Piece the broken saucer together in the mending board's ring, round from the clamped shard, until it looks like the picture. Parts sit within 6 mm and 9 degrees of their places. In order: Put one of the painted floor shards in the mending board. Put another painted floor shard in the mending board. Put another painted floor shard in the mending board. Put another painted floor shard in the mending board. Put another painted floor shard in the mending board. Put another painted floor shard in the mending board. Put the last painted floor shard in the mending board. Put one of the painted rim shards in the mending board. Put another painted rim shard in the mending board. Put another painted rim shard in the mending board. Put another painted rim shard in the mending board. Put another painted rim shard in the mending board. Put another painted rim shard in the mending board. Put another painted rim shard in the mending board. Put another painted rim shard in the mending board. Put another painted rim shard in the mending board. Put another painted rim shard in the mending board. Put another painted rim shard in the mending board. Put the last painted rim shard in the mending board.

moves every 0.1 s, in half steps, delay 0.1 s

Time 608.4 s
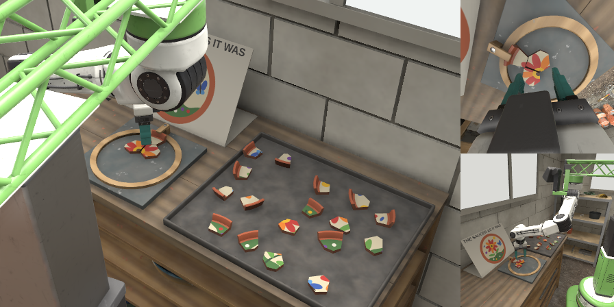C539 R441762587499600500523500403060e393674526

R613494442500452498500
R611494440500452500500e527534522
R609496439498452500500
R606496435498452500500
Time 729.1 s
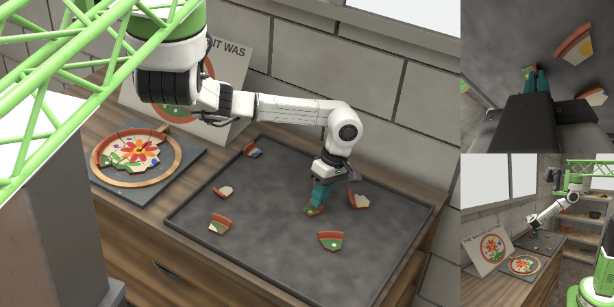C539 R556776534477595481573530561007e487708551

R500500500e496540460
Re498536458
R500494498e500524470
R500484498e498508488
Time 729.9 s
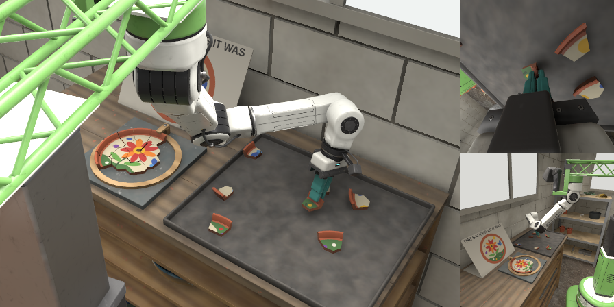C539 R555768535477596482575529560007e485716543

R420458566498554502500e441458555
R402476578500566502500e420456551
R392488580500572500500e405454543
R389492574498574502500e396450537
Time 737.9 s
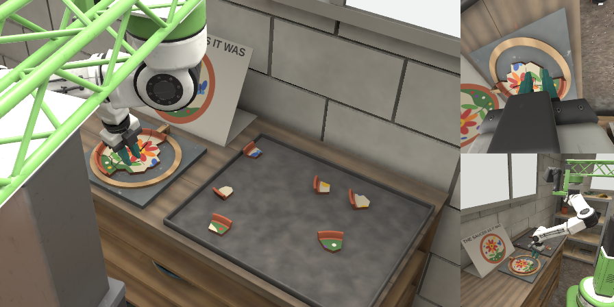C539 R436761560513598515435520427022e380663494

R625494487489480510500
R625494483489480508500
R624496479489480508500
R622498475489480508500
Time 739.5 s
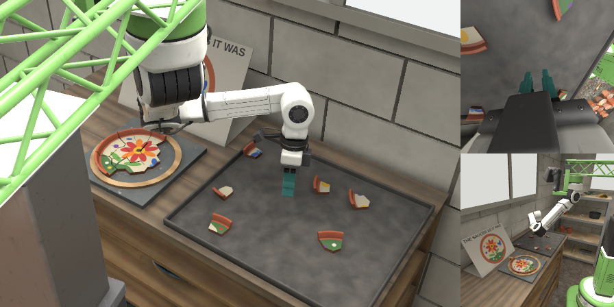C539 R539761528496598480486480403022e456711548

R600510434488482498500
R589514439490484497500
R562526451494488499500
R536534467496494499500
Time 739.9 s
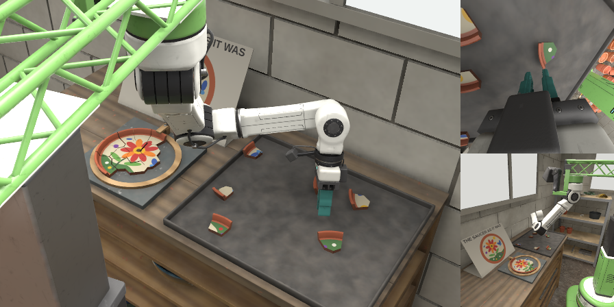C539 R559764513498596471497471404022e476718542

R516530482
R505520493500498498500
R502510498
hold
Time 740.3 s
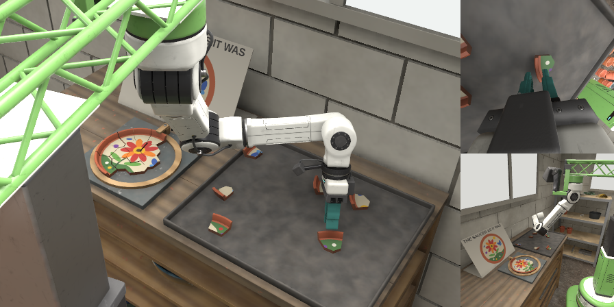C539 R562770510499595470500470405022e480720539

hold
R499510496
R499520492500502498500e498502498
R499520492
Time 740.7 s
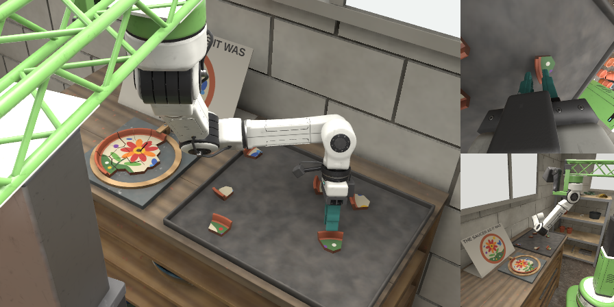C539 R562771509500595470500470405022e480721538

R499516496
R501514496
R499510496
R500506498
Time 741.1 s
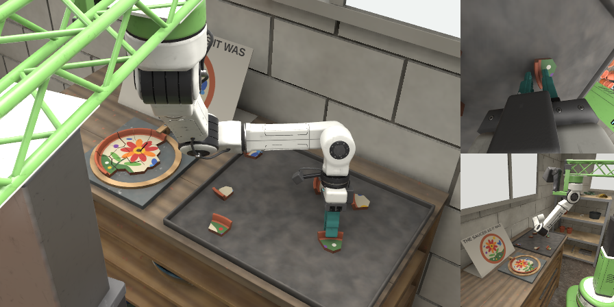C539 R562775508500595470499470405022e480721537

hold
hold
R500498500500500500478
hold
hold
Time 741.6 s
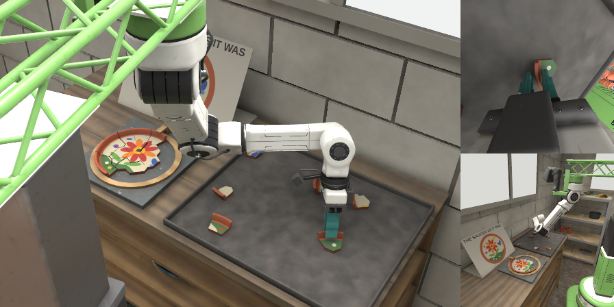C539 R562776508500595470499470405022e480722537

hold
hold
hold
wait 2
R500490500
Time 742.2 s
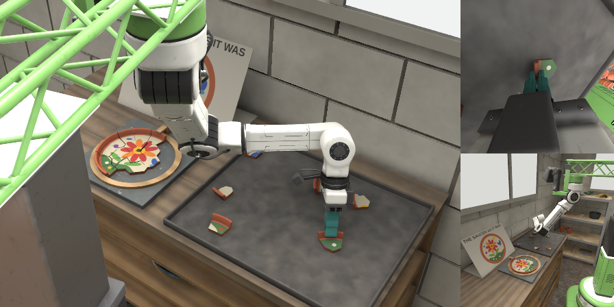C539 R562776508500595470499470405008e480721537

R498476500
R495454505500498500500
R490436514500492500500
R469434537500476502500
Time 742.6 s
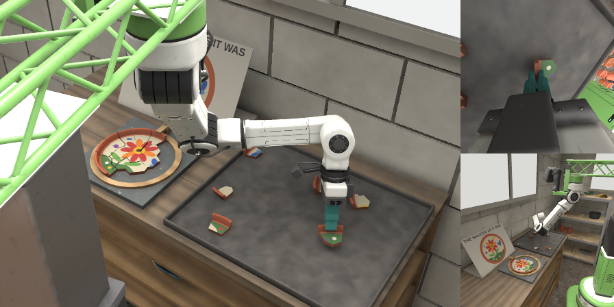C539 R561769509501595470500470405008e479721538

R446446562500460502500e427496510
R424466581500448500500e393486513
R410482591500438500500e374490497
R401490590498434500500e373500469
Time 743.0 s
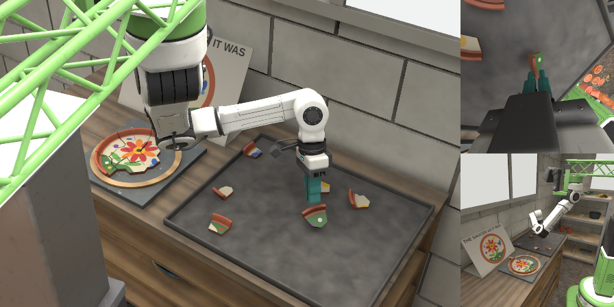C539 R548759523510596472530471409007e465719541

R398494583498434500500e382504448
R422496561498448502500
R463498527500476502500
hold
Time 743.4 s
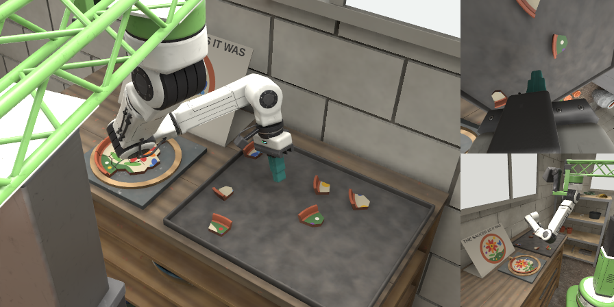C539 R530757538521595478564469430000e440719532

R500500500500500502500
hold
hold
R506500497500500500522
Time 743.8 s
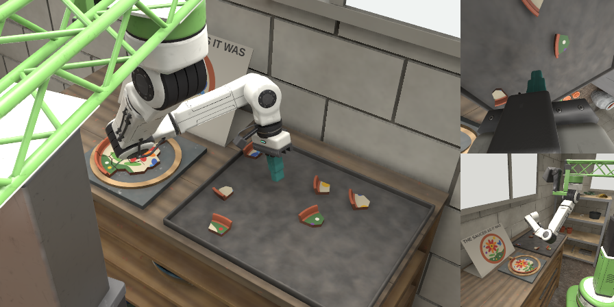C539 R530757538520595478565470430000e439719532

R515504492500502500500
R536510483500506500500
R555516474500510500500
R562522469500510500500
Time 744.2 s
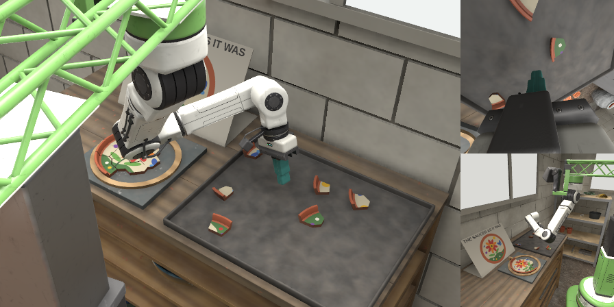C539 R536759536519595477563470428002e443720533

R559524472500510500500
R544518480
R523510491502504500500
R507502495
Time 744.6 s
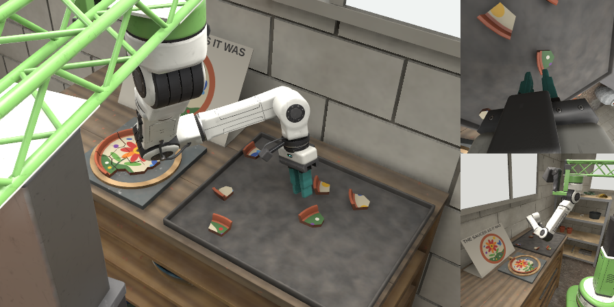C539 R546763531518596476559470425022e454722535

R502500498500500498500
hold
hold
R503514495
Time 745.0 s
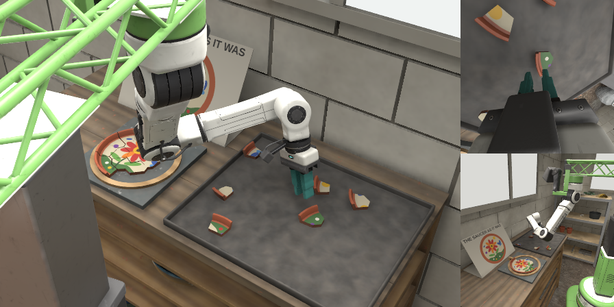C539 R547764530518595476558470424022e455722534

R507528491500498500500
R507532491
R507528493
R505524493
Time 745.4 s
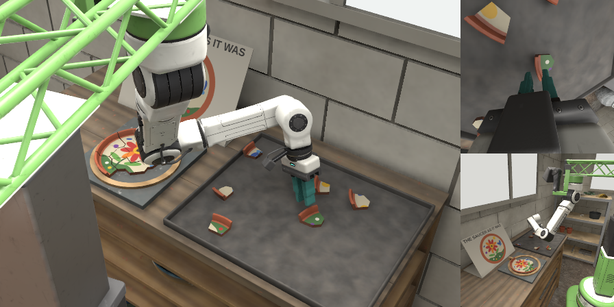C539 R548769529518595476559470425022e456724532

R505524493
R503520495
R503516495
R501514496
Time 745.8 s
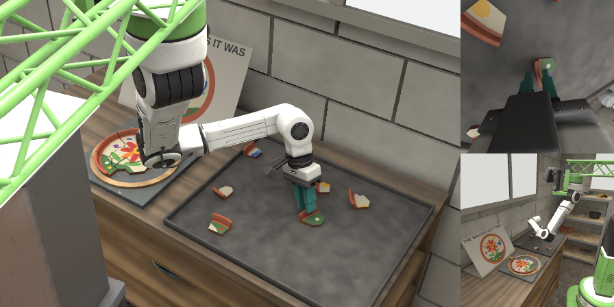C539 R549774528518595476559470425022e456725531

R502510498
R502504500
hold
R500500498
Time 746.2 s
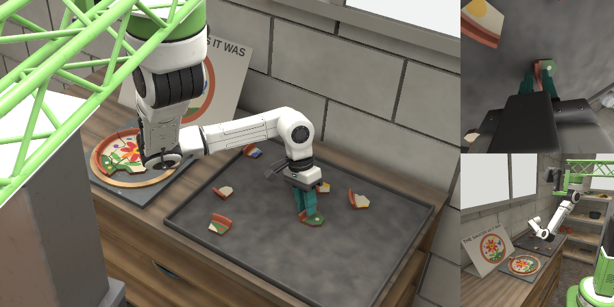C539 R550776527518595476559470425022e457725530

R500500500500500500478
R500500500
hold
hold
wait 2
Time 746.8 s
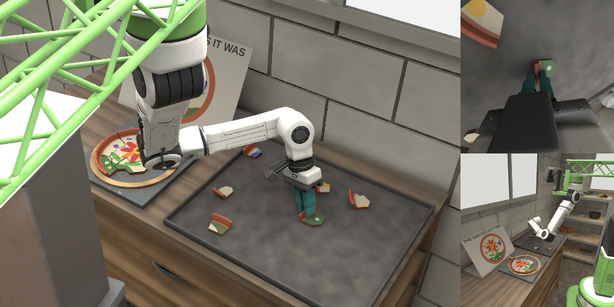C539 R550776527519595476559470425010e457725530

hold
hold
R500490500
R498478500
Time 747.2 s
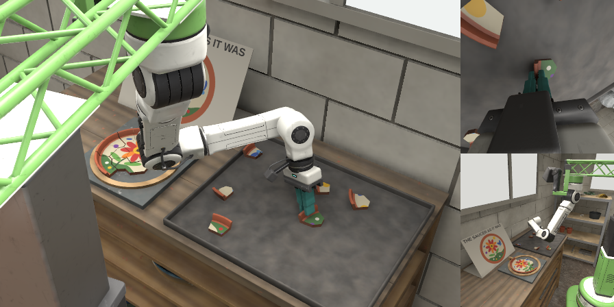C539 R550776527518595476559470425008e457725530

R496454501
R489436506
R464434515
R439444525
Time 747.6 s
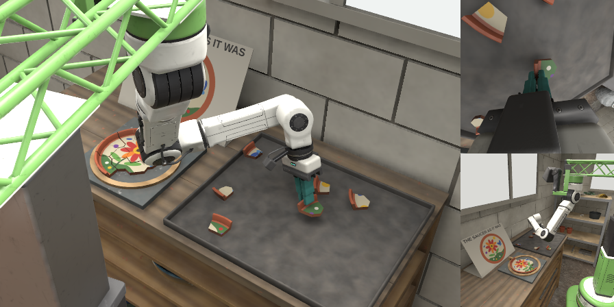C539 R547765528519595477559470425008e456724532

R414464534e422474505
R396480539
R386488540498496502500
R384492538498490502500
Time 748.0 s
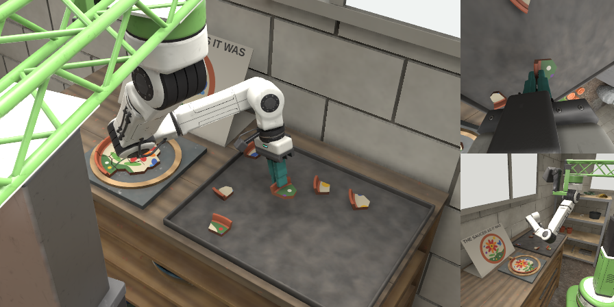C539 R528758536519595477559470425008e440719533

R386494534500474500500
R385496532500454500500
R385496530500436500500
R383498528498426500500
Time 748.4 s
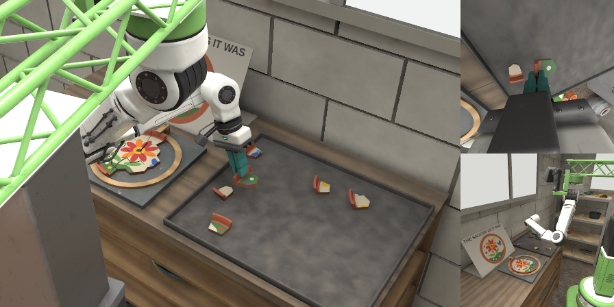C539 R503757543524595482576470442008e418713520

R382498524498424500500
R384500520500424502500
R383502518500422502500
R383502516500422500500
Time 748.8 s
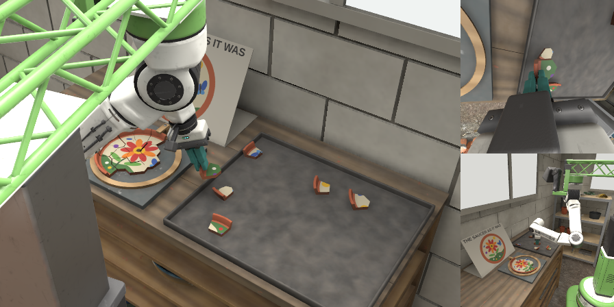C539 R478757548530595498595470493008e404710493

R383502514500422500500
R383504512500422500500
R380508509500422500500e524504410
R379508505500422500500
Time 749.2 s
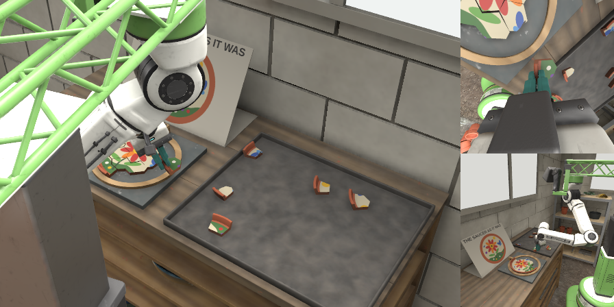C539 R452758552526595515582470548008e403708469

R385508504500424500500
R391512501500426502500
R415522500500440502500
R443530498500458500500
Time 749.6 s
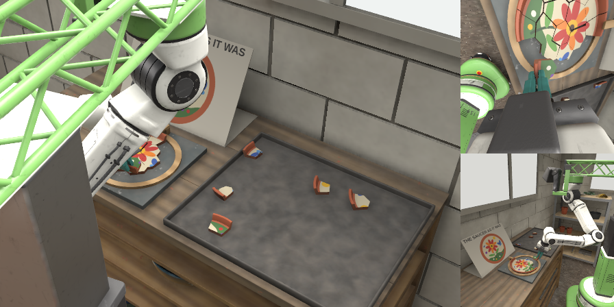C539 R428760552514595527544470584008e410710455

R472528500500478500500
R490520499500492502500
R498510500500498502500
hold
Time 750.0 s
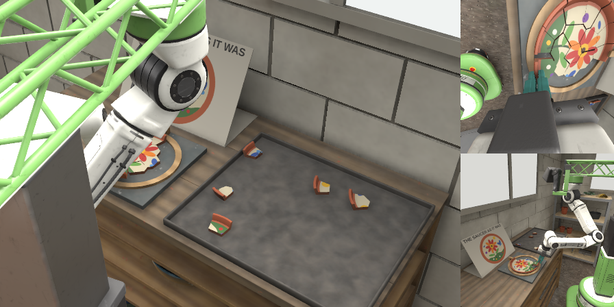C539 R423766552510595529532470590007e414712452

hold
hold
R500500500498500500500
R503504504492500501500
R503506506490500503500
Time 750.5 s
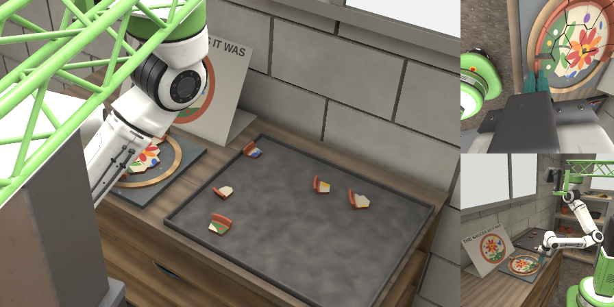C539 R423766552509596527531471590007e414712452

R503508506491500505500
R501506506490500503500
R503506506490498503500
R503508504492498503500
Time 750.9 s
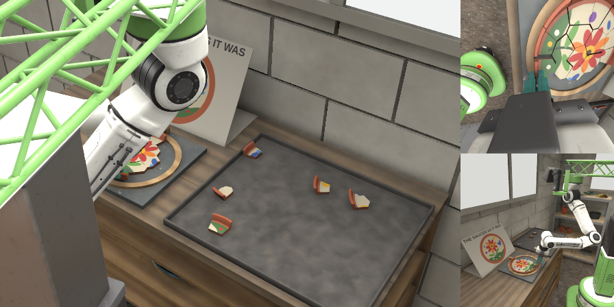C539 R423768553507598520532479592007e412713458

R500510502
R498510502
R499508506
R501508506504502497500
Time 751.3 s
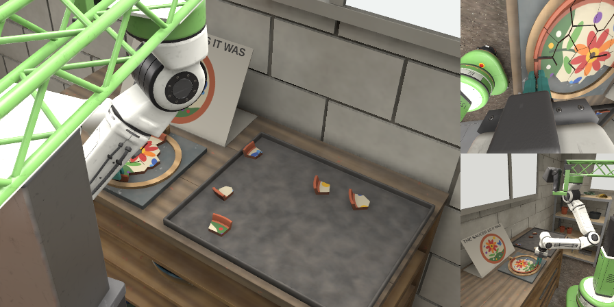C539 R423770554506598517532482593007e412714461

R500508502512502496500
R500506498516500496500
R500506498516498496500
R500506498510500497500
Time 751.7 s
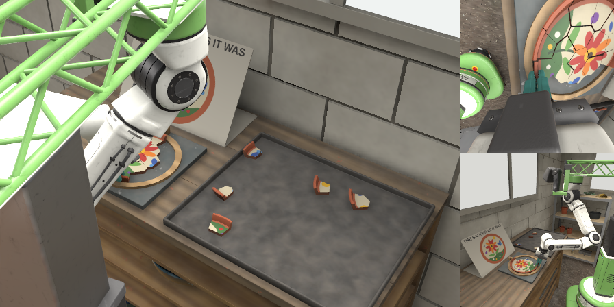C539 R423772555508596525531473591007e414714457

R500506498504500497500
hold
hold
R500502500498500500510
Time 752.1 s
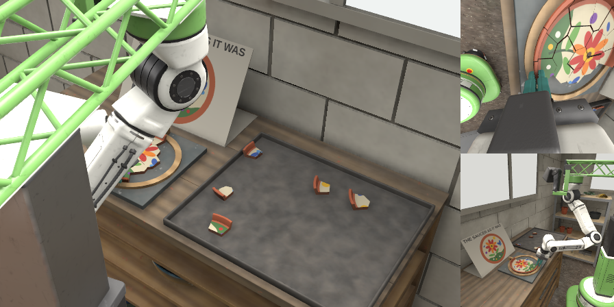C539 R423772554510595529531470590007e416714454

R500502500498500500508
hold
hold
hold
hold
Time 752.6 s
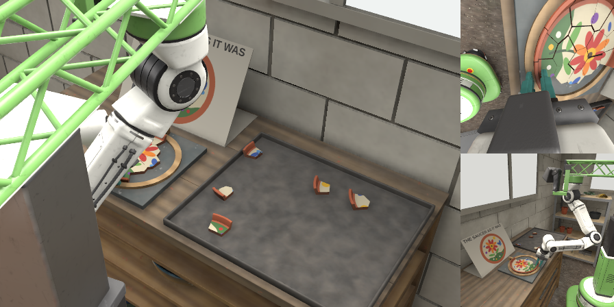C539 R423773554510595528531470590016e416714455

hold
hold
R500490498
R499476494500500500507
R507458491498500500500
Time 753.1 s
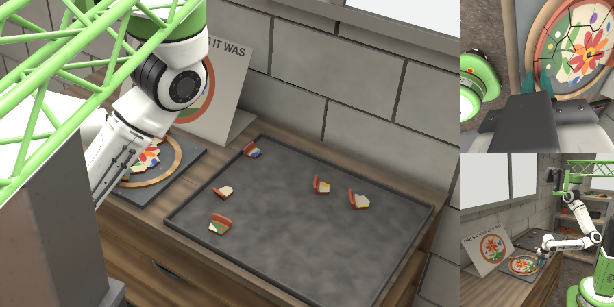C539 R423771554510595528531470590015e415714455

R523448491496502501500
R561458502488504504500
R594474511483506506500
R618486510479508509500e508534590
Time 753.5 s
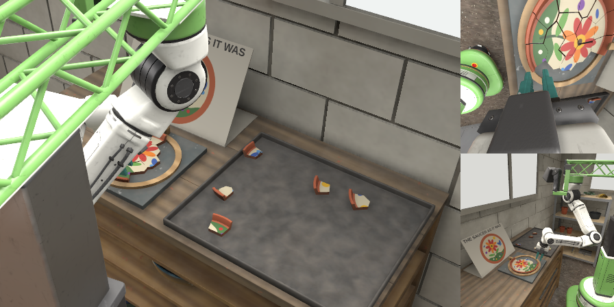C539 R432762554508597522533476591022e413713457

R625492501475510510500
R624496489475510510500e508522604
R616498478475508510500e485496613
R610500463477508511500e477480622
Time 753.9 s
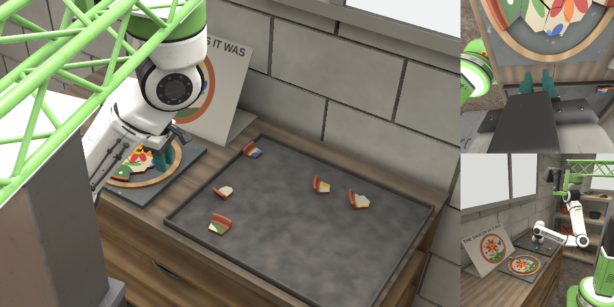C539 R458761553502600505540495591022e415719477

R608502449477510511500e488478629
R604504433475510511500e505480626
R600506422475508511500e525482624
R591510415477508511500e536482616
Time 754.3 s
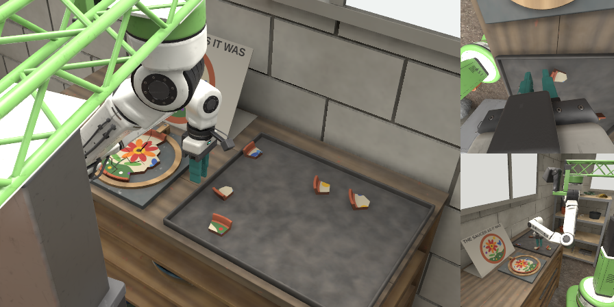C539 R481761540493599487546515588022e413715505

R576514411481508509500e545482605
R552524424485506506500e535484578
R527534446490502503500e521484552
R510532470494500501500e508488525
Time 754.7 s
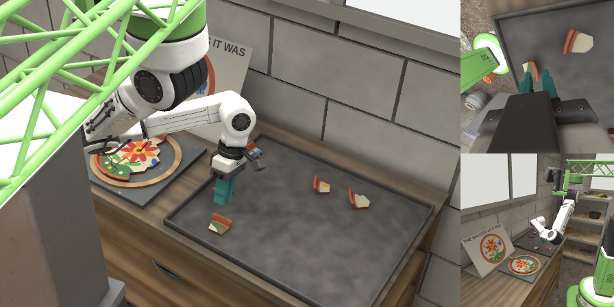C539 R495766523485596476549529582022e421712527

R502524488
R499512496
R500504498
hold
